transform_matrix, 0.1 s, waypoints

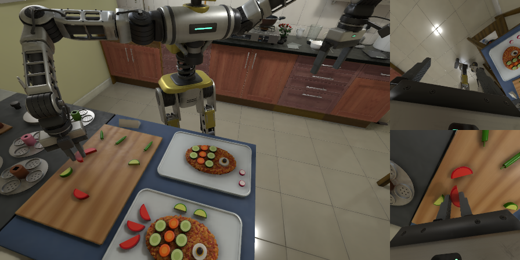R 267 -543 862, 0 1 -100, -11 99 0, 20. L 439 322 1122, 0 0 -100, 0 -100 0, 110. Base. Camera 776 -356 1357, -65 34 -68, 42 90 5
right matrix: -0.994 -0.107 0.002 0.267 -0.107 0.994 0.005 -0.543 -0.003 0.005 -1.000 0.862; gripper: 0.020
left matrix: 1.000 0.000 0.000 0.439 0.000 -1.000 0.000 0.322 0.000 0.000 -1.000 1.122; gripper: 0.110
base: 0.000 0.000 0.000

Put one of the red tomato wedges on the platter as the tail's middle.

right matrix: -0.994 -0.106 -0.002 0.269 -0.106 0.994 -0.002 -0.539 0.003 -0.002 -1.000 0.864; gripper: 0.019
left matrix: 1.000 0.000 0.000 0.440 0.000 -1.000 0.000 0.321 0.000 0.000 -1.000 1.122
